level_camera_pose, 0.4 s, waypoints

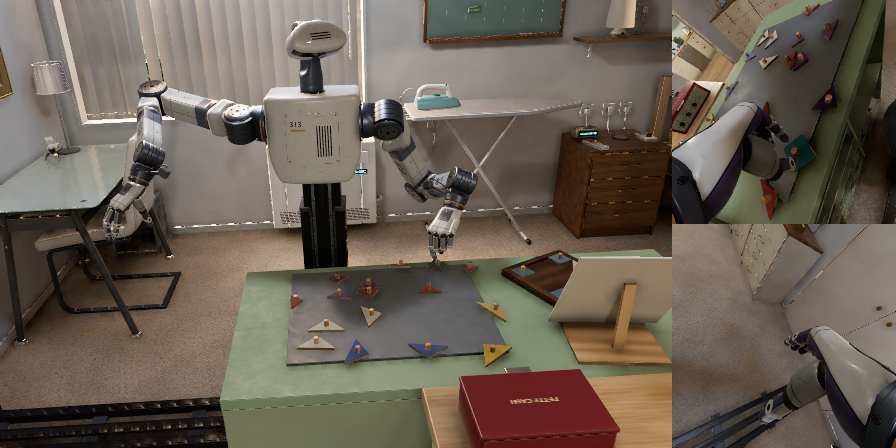R -618 663 1454, 0 100 0, -67 0 -74, 96, tips 15 -12 123, 21 106 124, 4 106 125, -13 107 122, -28 104 102. L 268 778 1461, 0 100 1, 62 -1 79, 12, tips 15 -28 125, 15 -66 126, 6 -44 74, -10 -41 66, -21 -39 59. Base. Camera 1684, -2 42 91, 100 4 0
R345666613500600500433500426096t500500500i500500500m500500500r500500500l500500500 L567695615500600501562499579012t500500500i500500500m500500500r500500500l500500500 B500500500

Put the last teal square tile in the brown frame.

R345666614 L567698615500600500562500579010t500498500i500501500l500500499
